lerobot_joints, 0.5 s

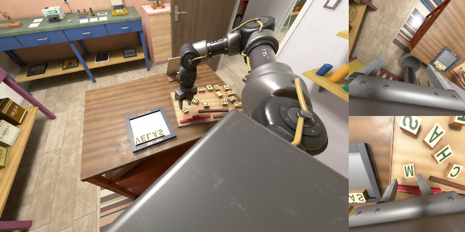R joints 98 63 -116 112 -71 -3 -33, 419 -438 939, 0 0 -100, -17 -98 0, 49. L joints 137 6 -143 61 -80 62 127, 584 238 1314, 1 0 -100, 0 -100 0, 110. Torso joints 797. Base. Head -43 53. Camera 88 -51 1488, 45 -41 -79, -68 -73 -1
{"right_j1.pos": 98.0, "right_j2.pos": 62.8, "right_j3.pos": -116.5, "right_j4.pos": 111.5, "right_j5.pos": -71.1, "right_j6.pos": -3.0, "right_j7.pos": -32.6, "right_grip.pos": 45, "left_j1.pos": 137.2, "left_j2.pos": 6.0, "left_j3.pos": -143.2, "left_j4.pos": 61.2, "left_j5.pos": -79.9, "left_j6.pos": 61.9, "left_j7.pos": 127.3, "left_grip.pos": 100, "t1.pos": 797.1, "forward.pos": 0.0, "left.pos": 0.0, "turn_left.pos": 0.0, "pan.pos": -43.0, "tilt.pos": 52.7}

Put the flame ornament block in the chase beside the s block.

{"right_j1.pos": 96.7, "right_j2.pos": 69.5, "right_j3.pos": -114.2, "right_j4.pos": 96.2, "right_j5.pos": -72.5, "right_j6.pos": 0.9, "right_j7.pos": -15.0, "right_grip.pos": 45, "left_j1.pos": 137.2, "left_j2.pos": 6.0, "left_j3.pos": -143.2, "left_j4.pos": 61.2, "left_j5.pos": -79.9, "left_j6.pos": 61.9, "left_j7.pos": 127.4, "left_grip.pos": 100, "t1.pos": 797.1, "forward.pos": 0.0, "left.pos": 0.0, "turn_left.pos": 0.0, "pan.pos": -43.0, "tilt.pos": 52.6}
